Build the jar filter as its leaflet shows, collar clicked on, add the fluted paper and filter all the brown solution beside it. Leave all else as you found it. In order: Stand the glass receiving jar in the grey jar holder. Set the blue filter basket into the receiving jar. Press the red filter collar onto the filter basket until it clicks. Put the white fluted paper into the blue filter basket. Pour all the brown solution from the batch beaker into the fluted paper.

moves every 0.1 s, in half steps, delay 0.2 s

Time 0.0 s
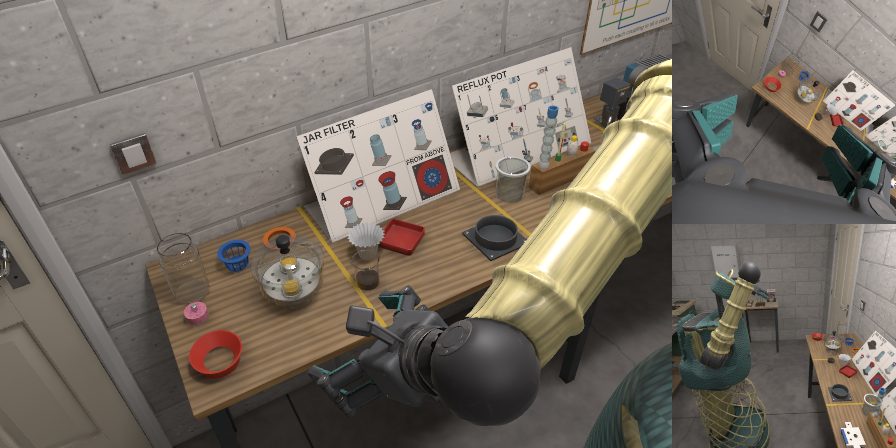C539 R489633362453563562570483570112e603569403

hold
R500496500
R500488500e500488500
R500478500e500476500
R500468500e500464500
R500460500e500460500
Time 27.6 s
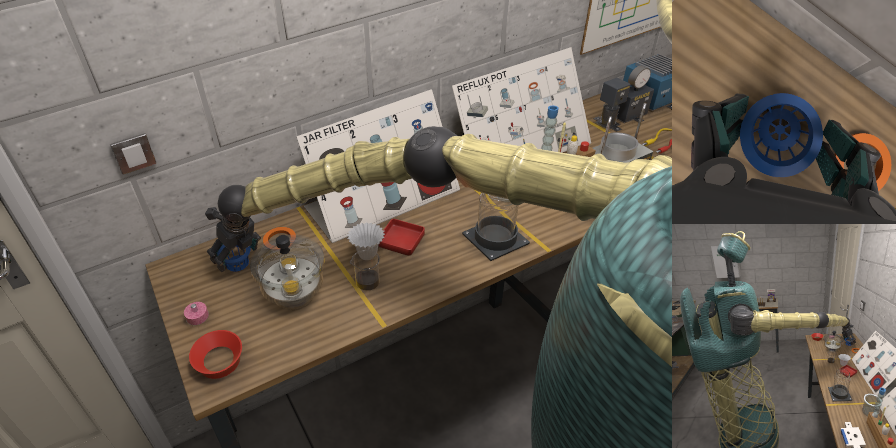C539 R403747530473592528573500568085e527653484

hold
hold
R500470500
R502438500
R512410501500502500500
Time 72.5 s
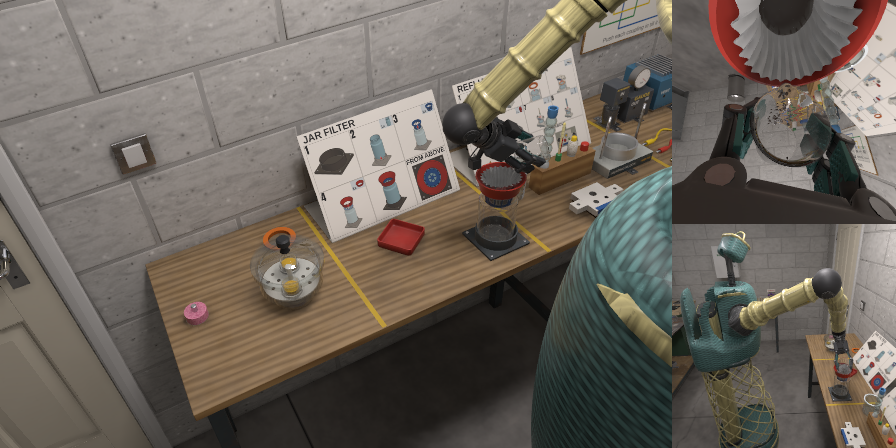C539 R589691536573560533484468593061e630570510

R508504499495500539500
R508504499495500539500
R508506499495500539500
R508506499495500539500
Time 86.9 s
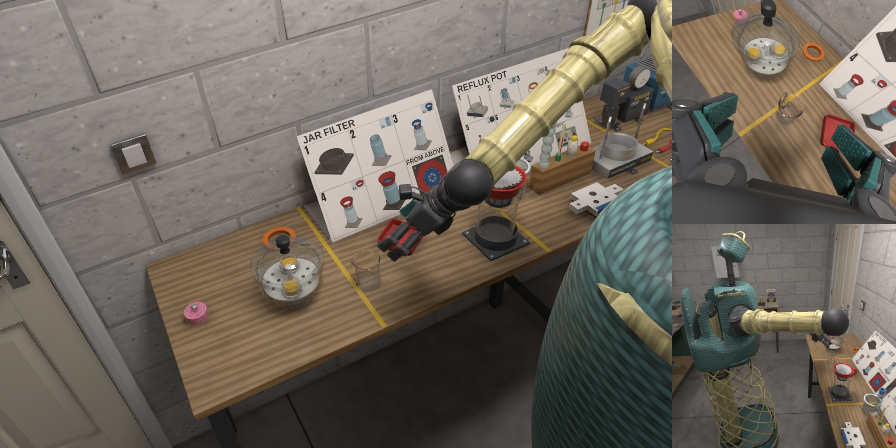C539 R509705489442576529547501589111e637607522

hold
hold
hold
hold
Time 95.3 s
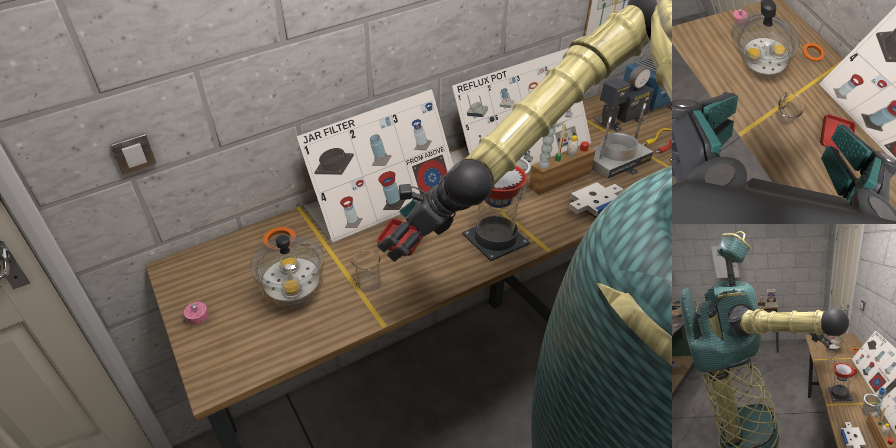C539 R509705489442576529547501589111e637607522

hold
hold
hold
hold
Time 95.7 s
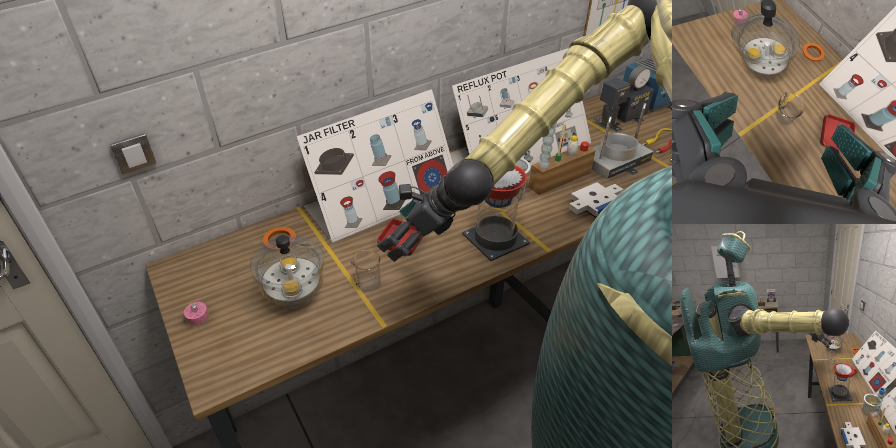C539 R509705489442576529547501589111e637607522

hold
hold
hold
hold
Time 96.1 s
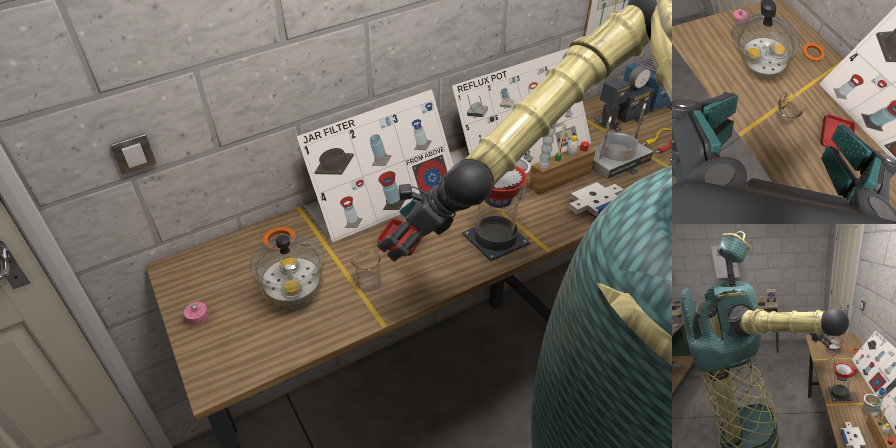C539 R509705489442576529547501589111e637607522

hold
hold
hold
hold
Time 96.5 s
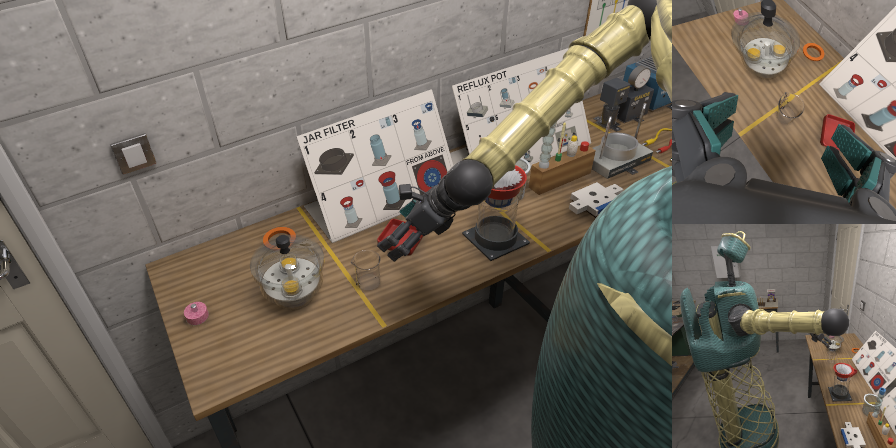C539 R509705489442576529547501589111e637607522

hold
hold
hold
hold
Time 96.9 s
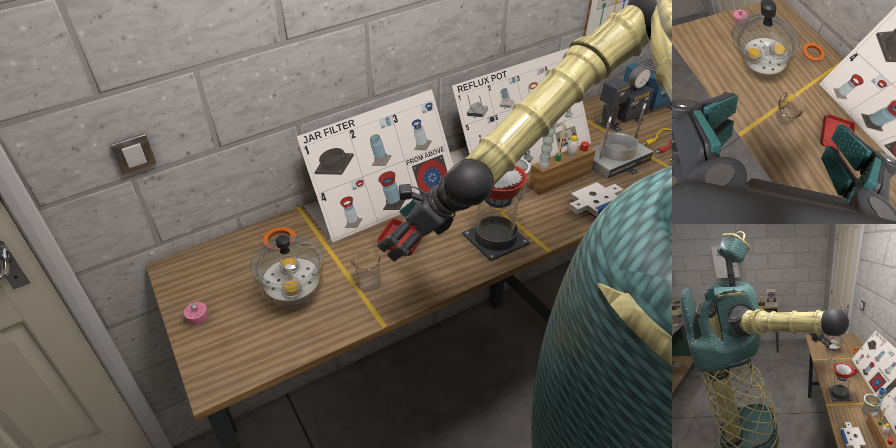C539 R509705489442576529547501589111e637607522

hold
hold
hold
hold
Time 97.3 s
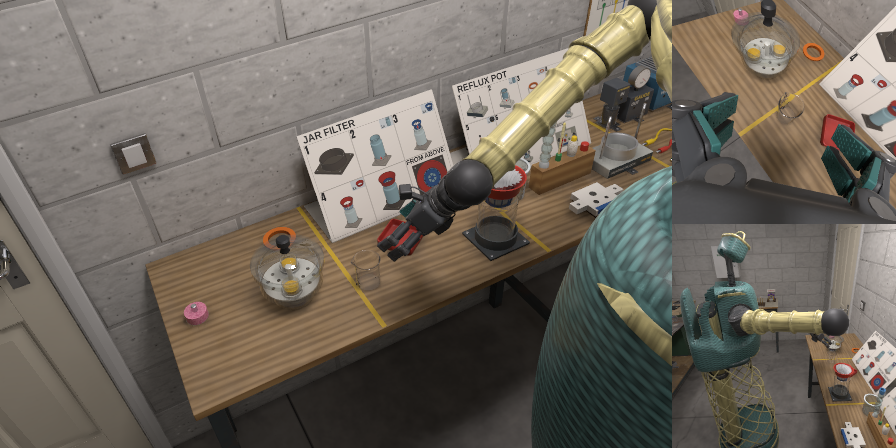C539 R509705489442576529547501589111e637607522

hold
hold
hold
hold
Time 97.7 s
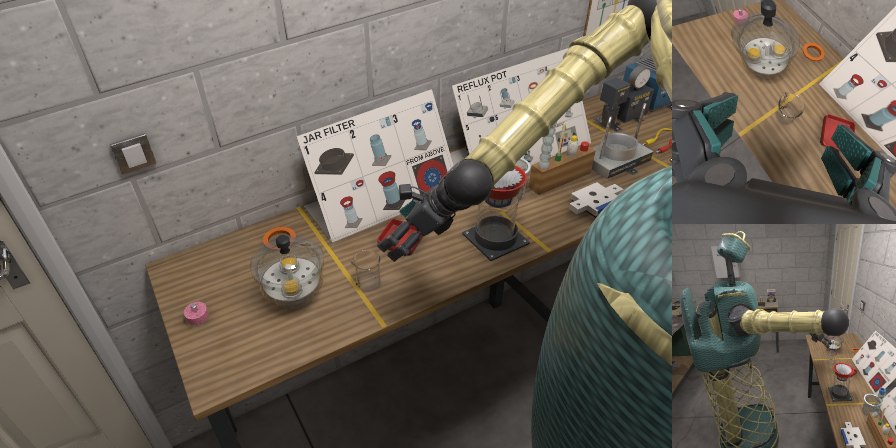C539 R509705489442576529547501589111e637607522

hold
hold
hold
hold
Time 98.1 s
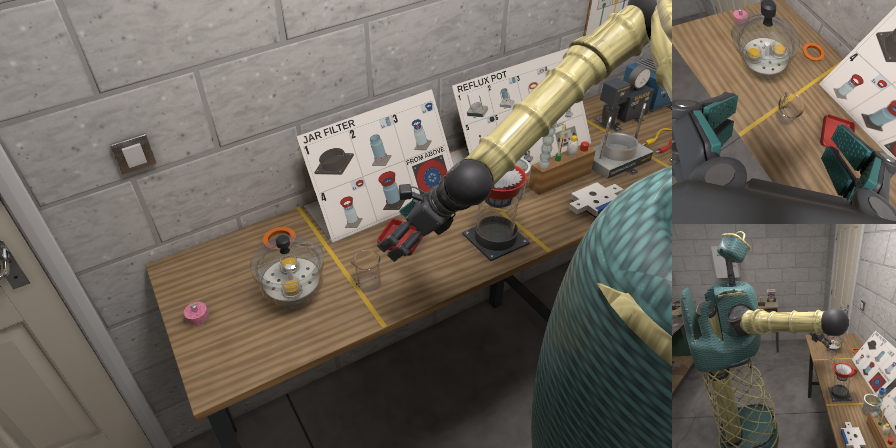C539 R509705489442576529547501589111e637607522

hold
hold
hold
hold
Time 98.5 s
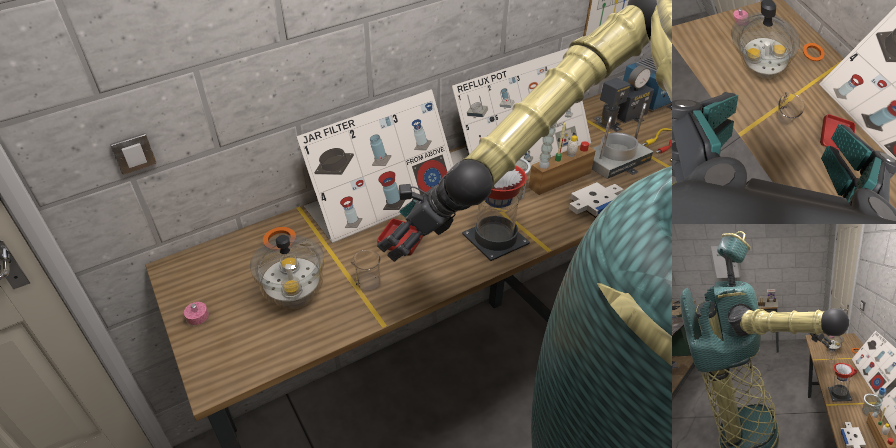C539 R509705489442576529547501589111e637607522

hold
hold
hold
hold
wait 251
done
